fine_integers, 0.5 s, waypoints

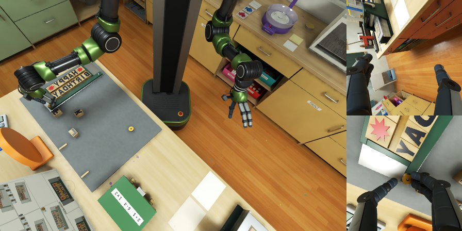R 371 -649 48, 0 4 -100, 15 99 4, 28, tips 0 -23 145, 12 22 147, -12 22 146. L 495 294 176, 77 14 -62, -61 -9 -78, 126, tips 0 75 145, 12 -74 147, -12 -74 147. Base. Camera 793 -92 869, -41 10 -91, 2 99 10
37096,-64871,4807,-2428,-31316,-557,2781,0,-2286,14527,1151,2205,14687,-1151,2206,14628,49501,29437,17635,-17879,15211,-7252,12610,0,7516,14544,1151,-7403,14656,-1151,-7403,14656,0,0,0

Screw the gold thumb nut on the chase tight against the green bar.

37198,-64966,3957,3899,-31172,-323,2799,0,-2239,14542,1151,2248,14680,-1151,2224,14623,49513,29481,17616,-17891,15208,-7272,12610,0,7519,14542,1151,-7410,14652,-1152,-7410,14652,4,1,-4
